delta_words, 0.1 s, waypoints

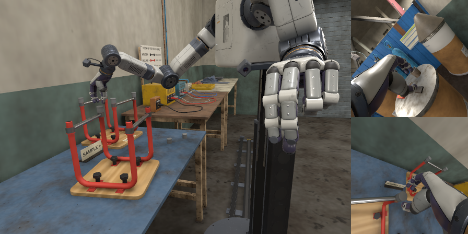R -360 158 981, -1 100 -1, -77 -1 64, 45, tips 15 17 124, 24 77 125, 6 77 125, -10 41 66, -21 39 60. L 134 98 252, -19 82 -53, 51 55 66, 40, tips 15 -19 124, 23 -74 126, 6 -75 125, -10 -40 66, -21 -39 60. Base. Camera 1201, -1 25 97, 100 4 0

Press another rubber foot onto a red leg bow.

R right 32 up 41 away 41 tipnear 3 ccw 10 tipleft 3 open 2t500499500i500501500m500501500r500500499l500500500 L away 1 tipleft 1 open 1t500500500i500499500m500500500r500500500l500500500 B500500500
